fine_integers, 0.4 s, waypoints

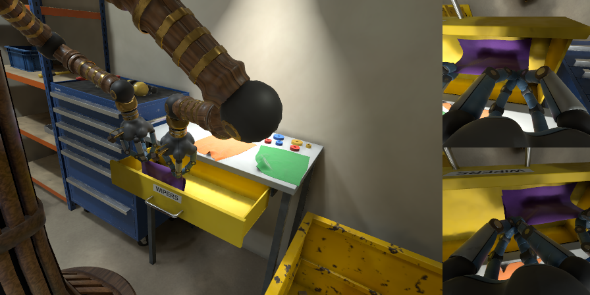R 416 -248 834, 21 13 -97, 77 59 25, 0, tips 0 -11 182, 9 -2 183, -5 9 183, -15 0 177. L 437 -75 834, 18 -17 -97, -60 76 -24, 3, tips 0 13 176, 10 1 175, 0 -10 175, -12 -1 175. Base. Camera -327 -731 1342, 84 35 -41, 42 -90 8
41625,-24817,83415,13322,26762,3159,11,0,-1117,18177,931,-195,18323,-522,854,18282,-1523,-45,17738,43704,-7537,83416,-9963,28422,-3357,316,0,1287,17639,972,105,17473,-36,-989,17522,-1240,-58,17544,0,0,0

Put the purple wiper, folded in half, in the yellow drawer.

44455,-25191,80785,13043,26111,3479,0,0,718,17156,-1698,-2,16910,-15,-1715,16951,-84,33,16917,46465,-7917,80838,-9848,27774,-3749,0,0,599,17239,122,14,16996,-45,-63,16979,-287,9,17011,6,-9,-5
